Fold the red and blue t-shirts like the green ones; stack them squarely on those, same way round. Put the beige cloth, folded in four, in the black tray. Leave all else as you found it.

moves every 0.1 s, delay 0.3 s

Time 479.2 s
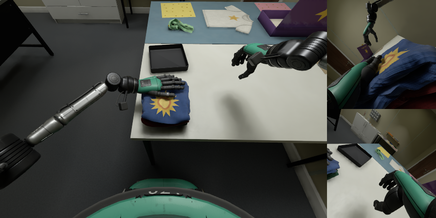C558 R568589348497598520483479596044t515517624i521576626m504576625r488577622l473579609e623543245 L499621339546589509413546483030t556397575i527357597m504347602r482355597l460377585e408582265 E500551

L492479498499492501500t500500499e482488497
L487480498499491501500t499500500e479485495
L484480497499491501500
L480480496500491501500
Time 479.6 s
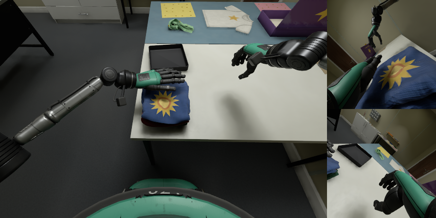C558 R568589348497598520483479596044t515517624i521576626m504576625r488577622l473579609e623543245 L498613338545589512414546477029t556396574i527357597m504347602r482355597l460377585e403579264 E500551

L478481496500491501500
L474483496499491501500
L472484496499491501500
L469486495499491501500
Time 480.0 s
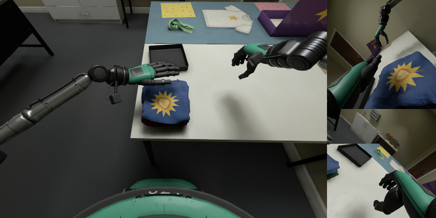C558 R568589348497598520483479596044t515517624i521576626m504576625r488577622l473579609e623543245 L492604338541590517417545466029t555396574i527357597m504347602r482355597l460377585e395573262 E500551

L468488495499491501500
L468491494499492502500
L469492495500493502500
L469494495500494501500
